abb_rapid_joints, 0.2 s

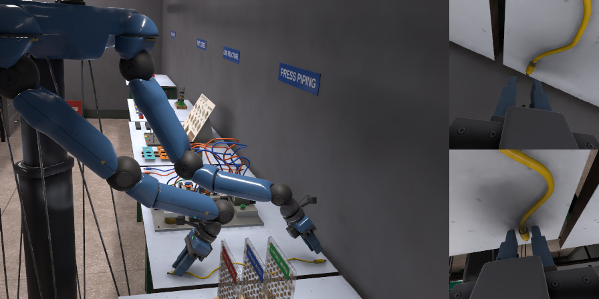R joints -47 39 33 1 -106 2, 365 93 821, -40 -40 -83, 71 -71 0, 24. L joints 16 26 62 -10 -51 -139, 686 415 860, 53 29 -80, -73 64 -25, 24. Torso joints 736. Base. Camera 1037 -835 1559, -48 83 -29, 85 52 7
T_ROB_R: MoveAbsJ [-46.7,38.7,32.9,1.0,-105.9,1.9], vmax, fine, tool0;
T_ROB_R: g_MoveTo 23.9;
T_ROB_L: MoveAbsJ [15.6,25.8,61.6,-9.8,-51.4,-138.8], vmax, fine, tool0;
T_ROB_L: g_MoveTo 23.9;
Set_torso [736.0];
Set_base [0.0,0.0,0.0];

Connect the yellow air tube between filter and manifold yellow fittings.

T_ROB_R: MoveAbsJ [-46.8,38.0,33.6,1.0,-105.9,1.9], vmax, fine, tool0;
T_ROB_L: MoveAbsJ [15.6,25.8,61.7,-9.8,-51.5,-138.8], vmax, fine, tool0;
